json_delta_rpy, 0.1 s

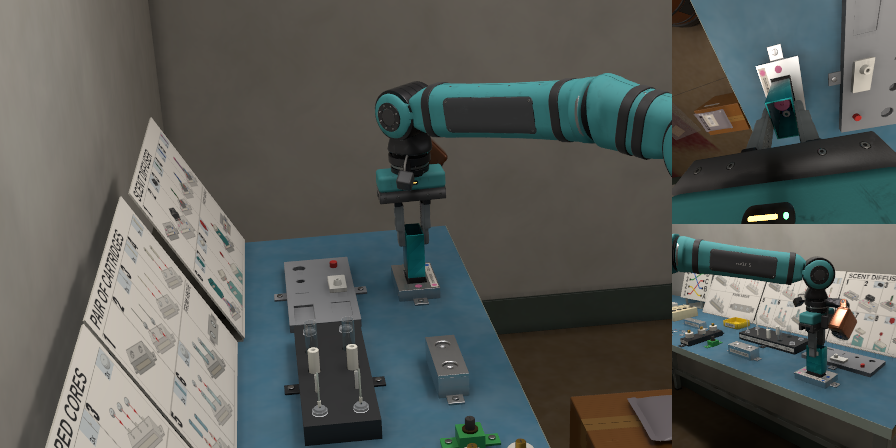R 691 -494 93, -1 0 -100, 98 22 -1, 29. Camera 541 1270 818, 15 -92 -37, -99 -13 -6

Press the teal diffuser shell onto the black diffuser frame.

{"arm": {"position": {"x": 0.0, "y": -0.1, "z": -2.7}, "grip": 0.16}}
